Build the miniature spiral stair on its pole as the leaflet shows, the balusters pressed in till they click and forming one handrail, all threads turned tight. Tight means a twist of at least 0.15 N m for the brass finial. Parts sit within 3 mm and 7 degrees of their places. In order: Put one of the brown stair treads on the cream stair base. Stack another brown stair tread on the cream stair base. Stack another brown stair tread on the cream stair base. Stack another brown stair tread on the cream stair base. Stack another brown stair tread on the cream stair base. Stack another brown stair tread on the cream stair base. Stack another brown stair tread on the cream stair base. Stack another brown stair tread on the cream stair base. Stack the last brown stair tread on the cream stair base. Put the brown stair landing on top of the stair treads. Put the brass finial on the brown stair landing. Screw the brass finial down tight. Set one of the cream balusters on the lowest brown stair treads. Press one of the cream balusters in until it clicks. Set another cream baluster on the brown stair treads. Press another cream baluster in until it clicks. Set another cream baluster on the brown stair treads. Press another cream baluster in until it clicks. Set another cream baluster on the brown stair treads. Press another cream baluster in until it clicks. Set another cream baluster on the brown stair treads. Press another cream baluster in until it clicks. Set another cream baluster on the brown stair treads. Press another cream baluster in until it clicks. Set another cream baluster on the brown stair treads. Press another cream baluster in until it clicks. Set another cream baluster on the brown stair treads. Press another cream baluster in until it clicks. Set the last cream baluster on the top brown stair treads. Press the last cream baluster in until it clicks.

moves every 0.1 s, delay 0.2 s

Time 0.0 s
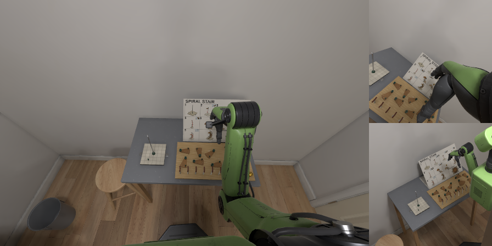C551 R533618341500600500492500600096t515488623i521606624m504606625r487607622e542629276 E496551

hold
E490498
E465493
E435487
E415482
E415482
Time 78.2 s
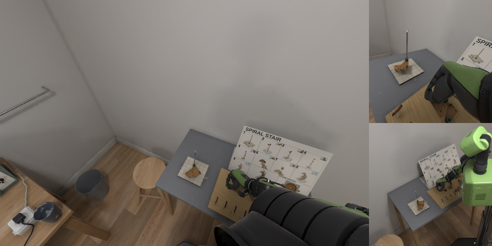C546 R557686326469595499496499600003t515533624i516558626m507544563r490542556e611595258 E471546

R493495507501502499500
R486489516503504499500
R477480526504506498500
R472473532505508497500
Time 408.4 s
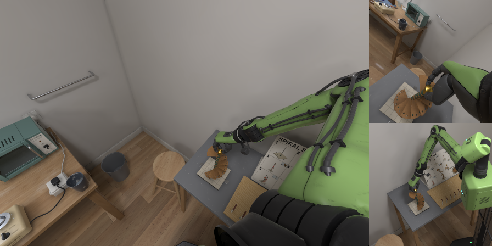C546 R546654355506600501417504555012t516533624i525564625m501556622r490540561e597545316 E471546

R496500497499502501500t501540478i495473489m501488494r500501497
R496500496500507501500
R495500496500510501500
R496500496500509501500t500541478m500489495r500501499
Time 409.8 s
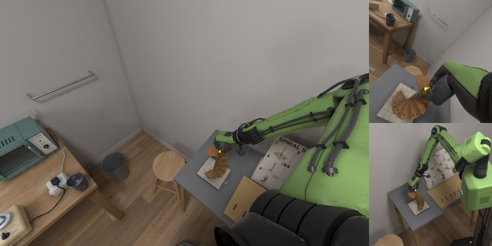C546 R546654356505600501426503567012t513533624i516564625m505556623r489543556e598546315 E471546

R497500494499508500500t512523487i503479492m500482491
R500499492t511517490m500479488
R501499491500501500500i499482492m500477487
Rt509515491i501480491m501477487
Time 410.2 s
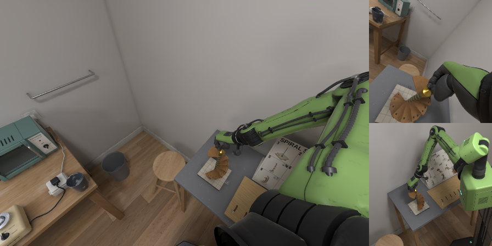C546 R547654355505600500436504577000t510558613i520556623m504560626r489543556e599545314 E471546

hold
Ri501478490m499476486
Rt507514491m498475486
R501498497500500500500i495480491
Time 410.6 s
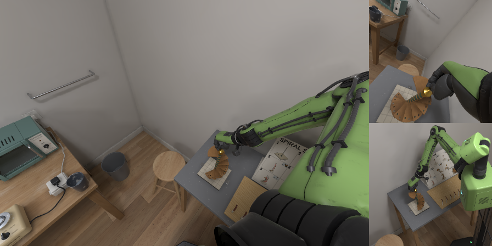C546 R546653355505600500436503577000t513560613i525557624m507561626r489543556e598545315 E471546

hold
Ri497479490
Rt507514491i496479490m497474485
hold
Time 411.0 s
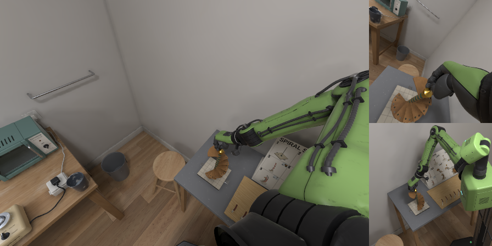C546 R546653356505600500436503577000t513561613i524556625m507561627r489543556e598545315 E471546

Rt506512493i496480491m497474486r500501499
R503497497t505506496i497483493m497478489r500501498e501498499
R503491497t504500500i497488495m497481491e501492499
R503485497t502493504i495494498m496484494r500501498e501486499
R503485499t501487507i498498500m495489496r500501498e501486499
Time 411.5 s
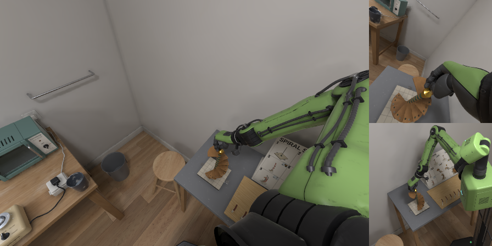C546 R546653355505600500436503577000t515560614i524553624m511561628r489544554e598545315 E471546

R501491500t502483508i500505502m501493497r500501499e501491500
Rt502481508i501506503m501494498r500498504
Rt502486507i501500502m500492498r501496513
Rt502492504i501498501
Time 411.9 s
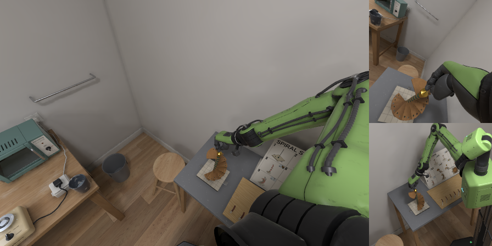C546 R546653356505600500436503577000t512552618i523551624m506558628r489544553e597545316 E471546

hold
R500499499t501501501
Rt500499501i500504501m500498498
Rt500486504i501519504m499491489
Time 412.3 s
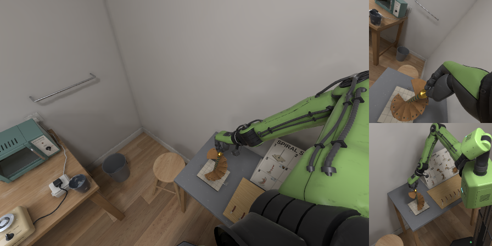C546 R546653356505600500436503577000t514540624i524551626m506552626r490540566e598545316 E471546

Rt500472503i498536503m499486471
Rt501454499i495544499m500492457
R501500499i492533496m501500464
Rt500473495i494521495m501504480
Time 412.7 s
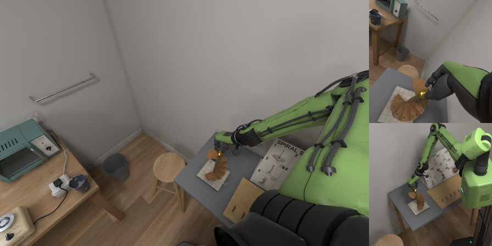C546 R546653356505600500436503577031t515515628i523583629m505538597r490540566e598545316 E471546

Rt500488497i495511496
Rm500502496
hold
hold
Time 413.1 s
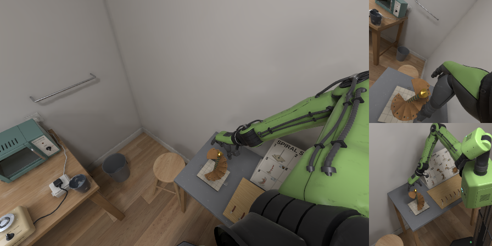C546 R546653355505600500436503577069t515489623i516604624m506542577r490540566e598545316 E471546

hold
hold
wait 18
B500500492
B500500476
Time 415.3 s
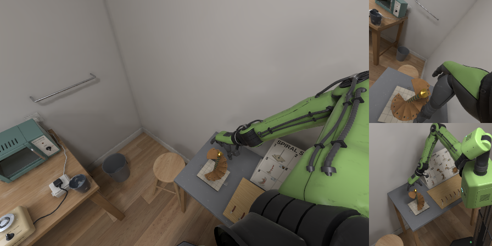C546 R546653355505600500436503577072t515488623i515606623m506543575r490540566e598545316 E471546

R501500500 B500500458
B500500448
B500500450
B500500462
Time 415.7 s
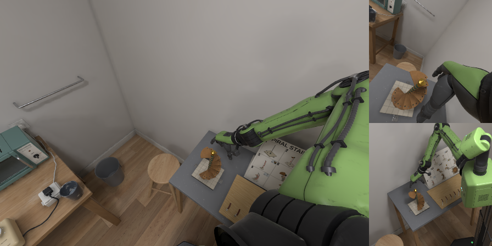C546 R546653356505600500436503577072t515488623i515606623m506543575r490540566e598545316 E471546

B500500482
hold
R497499501
hold
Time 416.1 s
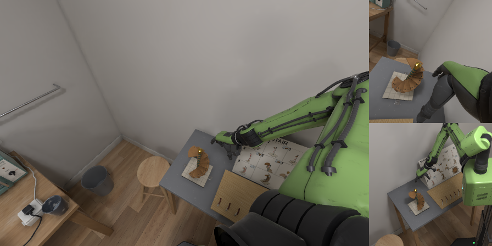C546 R546653356505600500436503577072t515488623i515606623m506543575r490540566e598545316 E471546

hold
R501500499
hold
hold
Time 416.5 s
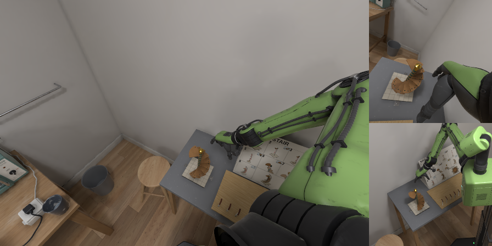C546 R546653356505600500436503577072t515488623i515606623m506543575r490540566e597545316 E471546

hold
R499499499502495499500t500502500i500496501
R499499497504488499500t500510501i500483502
R498498496507481499500t500514501i500482502
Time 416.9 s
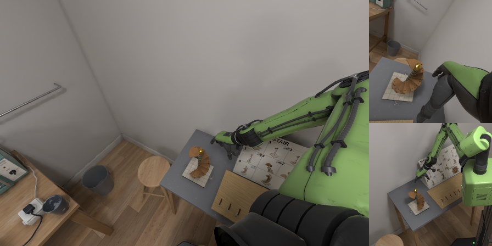C546 R546653355506600501434503575071t515488623i515605624m506543575r490540566e598546315 E471546

R496497496510477499500t500515501i500485501
R494497496513476499500t500514500i500488500
R492496497514476499500t500514500i500489500
R491495498515476499500t500503500i500499500
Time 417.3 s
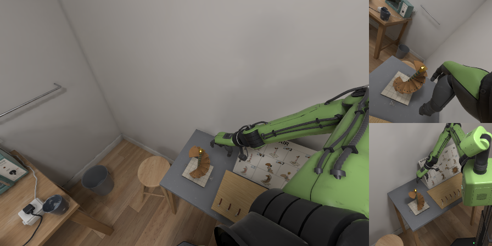C546 R544652354504598519412494548041t515507624i515583626m506543575r490540566e604551309 E471546

R490495499517477499500t501514499i501489499m500500498r500501499
R489494500518478500500t500502500i500497500m500500499r500501500
R488493500519479500500t500503500
R487492500520480500500t500505499i500494499
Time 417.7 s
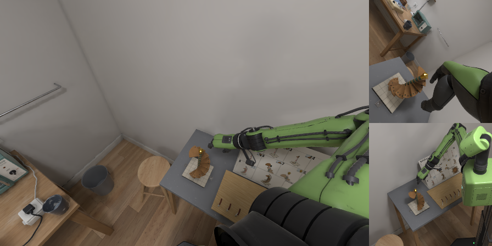C546 R540650355496592540402488518027t516517624i516574625m506543573r490540566e609559301 E471546

R486491501521481501500t499501500i499501500m500500501
R486490502522482501500
R486489502523483501500
R485487501524485501500
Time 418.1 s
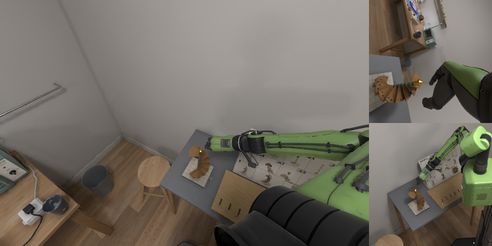C546 R534645356481576563402487486026t515518624i515575625m506543574r490541566e612568294 E471546

R485486501524486501500
R485486501523488501500
R487487501522490501500
R490489501517492501500
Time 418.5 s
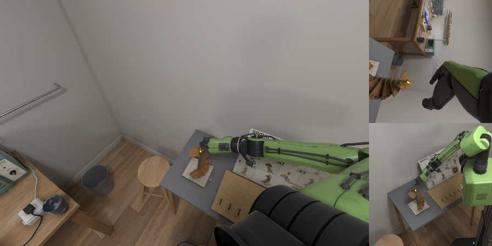C546 R527639357465551579407494463028t515517624i515576625m506543574r490541566e612576289 E471546

R493492501511495501500
R496496501506498501500
hold
hold
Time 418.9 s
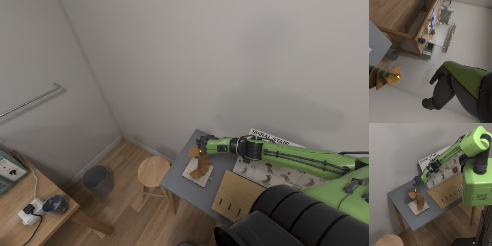C546 R523634358458535584411500455028t515517624i515576625m506543574r490541566e612581286 E471546

hold
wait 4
R500502500
R500508500e500507500
R500517500e500515500
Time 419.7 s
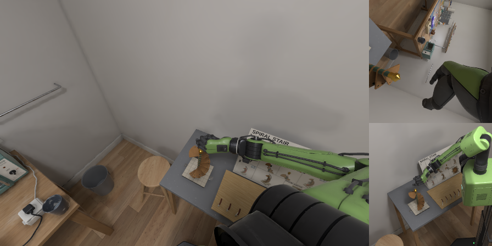C546 R524634358458535584411500455028t515517624i515576625m506543574r490541566e612581286 E471546

R500524500e500522499
R500528500e500526498
R499528500e500526497
R498526501500499500500e500524499
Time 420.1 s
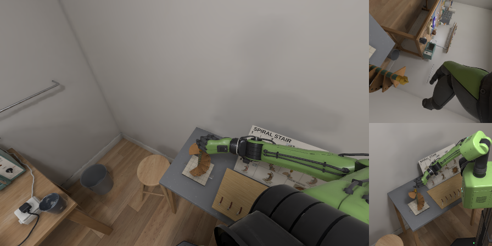C546 R524635358458535584410500456028t515517624i515576625m506543574r490541566e612581285 E471546

R498520501e500520503
R498513502e500513504
hold
hold
